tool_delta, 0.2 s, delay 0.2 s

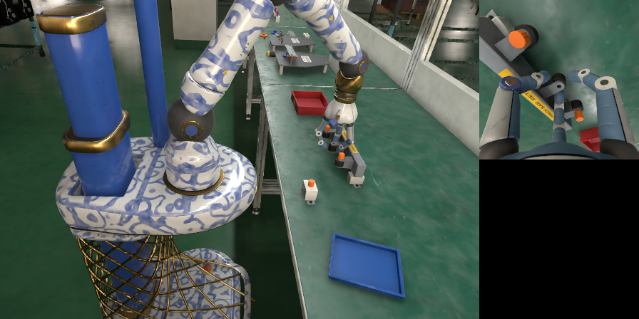R 306 505 816, 0 100 2, -52 -1 86, 34, tips 0 -25 146, 22 12 146, -21 12 146. Base. Camera 1362, 2 57 82, 100 -4 0

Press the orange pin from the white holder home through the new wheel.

R505502462500500500502t500499500i500501501m499500500
